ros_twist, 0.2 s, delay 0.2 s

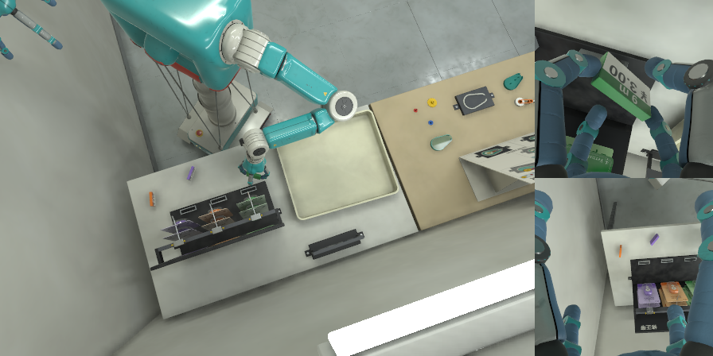R 333 -68 620, 0 0 -100, 0 100 0, 126, tips 0 -73 123, 72 0 123, 0 72 123, -72 0 123. L 285 439 87, 31 11 -95, -91 -27 -33, 49, tips 0 31 123, 33 0 123, 0 -31 123, -33 0 123. Base. Camera 413 576 1201, -13 -8 -99, -53 85 0

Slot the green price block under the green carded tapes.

right_twist: {linear: {x: 0.000, y: 0.000, z: 0.000}, angular: {x: 0.00, y: 0.00, z: 0.00}}
right_gripper: {position: 0.126}
right_thumb: {thumb_x: 0.000, thumb_y: 0.000, thumb_z: 0.000}
right_index: {index_x: 0.000, index_y: 0.000, index_z: 0.000}
right_middle: {middle_x: 0.000, middle_y: 0.000, middle_z: 0.000}
right_ring: {ring_x: 0.000, ring_y: 0.000, ring_z: 0.000}
left_twist: {linear: {x: 0.055, y: -0.022, z: -0.010}, angular: {x: 0.11, y: -0.16, z: 0.91}}
left_gripper: {position: 0.050}
left_thumb: {thumb_x: 0.000, thumb_y: 0.000, thumb_z: 0.000}
left_index: {index_x: -0.005, index_y: 0.000, index_z: 0.000}
left_middle: {middle_x: 0.000, middle_y: 0.000, middle_z: 0.000}
left_ring: {ring_x: 0.005, ring_y: 0.000, ring_z: 0.000}
cmd_vel: {linear: {x: 0.000, y: 0.000}, angular: {z: 0.00}}
